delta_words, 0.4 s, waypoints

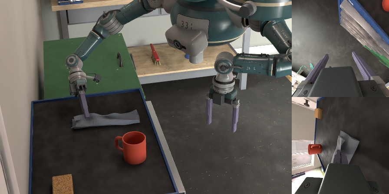R -262 1004 1562, 24 61 -75, -29 79 55, 3. L 220 916 1347, 0 100 0, -83 0 56, 80. Camera 1036, -2 51 86, 100 3 0

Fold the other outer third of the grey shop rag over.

R right 4 up 10 near 7 tipaway 0 open 31
